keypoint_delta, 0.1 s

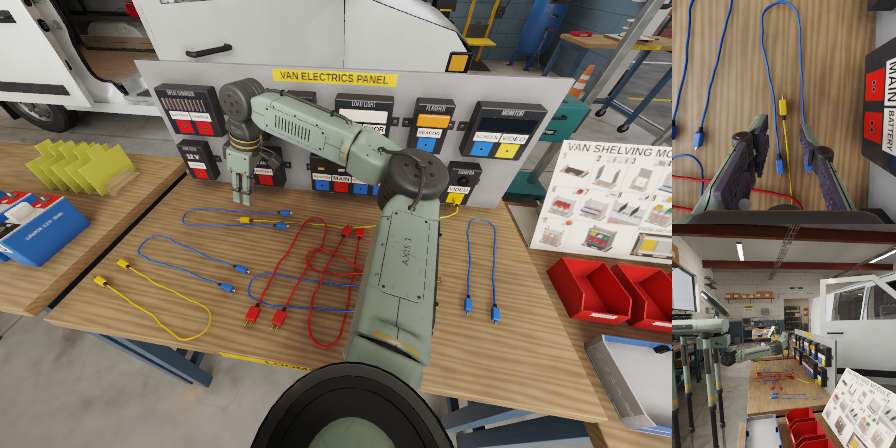R -242 416 521, -25 97 3, 16 1 99, 36. Base. Head 8 46. Camera 531, 0 72 70, 100 0 0

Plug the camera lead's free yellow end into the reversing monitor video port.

R484528502500500500496500500
